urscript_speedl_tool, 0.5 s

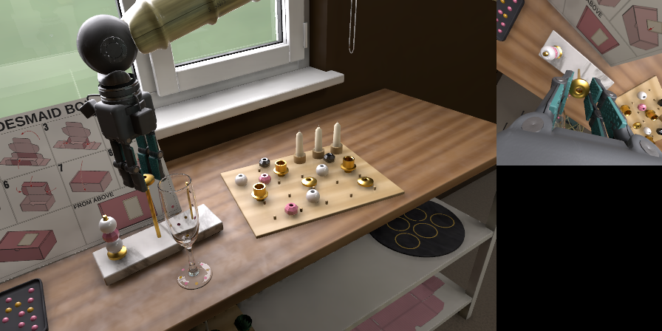R -222 352 590, 0 100 0, 56 -1 83, 31. Camera 1286, -4 51 86, 100 8 0

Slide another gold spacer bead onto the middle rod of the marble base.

speedl(in_tool([0.000, 0.001, 0.014, 0.00, 0.00, 0.00]), a=5)
rq_move(209)
